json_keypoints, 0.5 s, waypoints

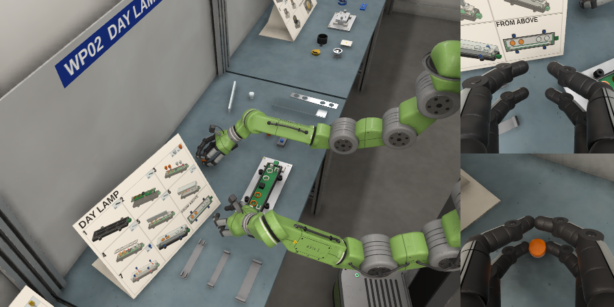R 807 -254 40, 78 14 -60, 18 -98 0, 0, tips 18 -9 143, 18 4 141, -18 17 146, -18 -17 146. L 686 61 117, 54 -54 -64, -71 -71 1, 21, tips 18 19 147, 18 -18 147, -18 -18 146, -18 18 147. Base. Camera 568 762 1172, 9 -67 -74, -100 -8 -5
{"right": {"points": [713.1, -271.0, 112.4, 805.5, -244.0, 40.0, 809.0, -263.7, 40.0], "thumb": [18.4, -9.5, 143.2], "index": [18.4, 4.3, 141.4], "middle": [-18.4, 16.7, 145.7], "ring": [-18.4, -16.9, 145.9]}, "left": {"points": [621.1, 126.4, 193.7, 671.6, 46.8, 116.7, 700.3, 75.5, 116.5], "thumb": [18.4, 18.6, 146.6], "index": [18.4, -18.0, 146.7], "middle": [-18.4, -18.1, 146.5], "ring": [-18.4, 18.4, 146.6]}, "base": [0.0, 0.0, 0.000]}

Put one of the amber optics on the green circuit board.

{"right": {"points": [685.1, -250.7, 179.9, 773.6, -212.6, 107.8, 779.6, -231.6, 107.8], "thumb": [18.4, -7.9, 142.1], "index": [18.4, 2.7, 140.5], "middle": [-18.4, 2.1, 139.8], "ring": [-18.4, -1.9, 139.8]}, "left": {"points": [621.1, 126.4, 193.7, 671.4, 46.6, 116.8, 700.4, 75.7, 116.5], "thumb": [18.4, 18.9, 146.4], "index": [18.4, -18.3, 146.8], "middle": [-18.4, -18.9, 146.8], "ring": [-18.4, 18.9, 146.2]}, "base": [0.1, 0.0, 0.000]}
